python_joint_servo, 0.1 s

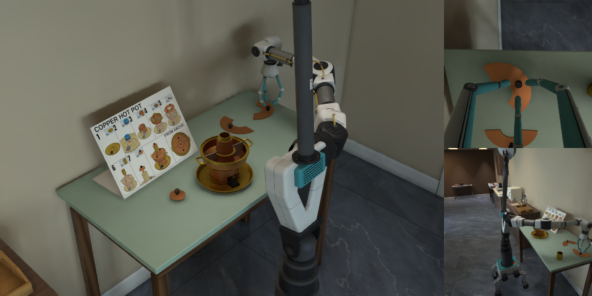R joints 111 55 -111 53 102 -86 -153, 657 -620 51, 0 0 -100, -86 50 0, 40, tips 0 -27 199, 23 13 200, -23 13 200. Torso joints 249. Base. Camera -800 1259 1449, 56 -60 -58, -73 -68 0
arm.servo_j([1.930, 0.952, -1.930, 0.931, 1.775, -1.508, -2.664])
arm.gripper.move(0.040)
arm.move_thumb(0.000, -0.027, 0.199)
arm.move_index(0.023, 0.013, 0.200)
arm.move_middle(-0.023, 0.013, 0.200)
torso.move(0.249)
base.move(0.000, 0.000, 0.000)

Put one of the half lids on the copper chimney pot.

arm.servo_j([1.934, 0.961, -1.932, 0.948, 1.772, -1.507, -2.655])
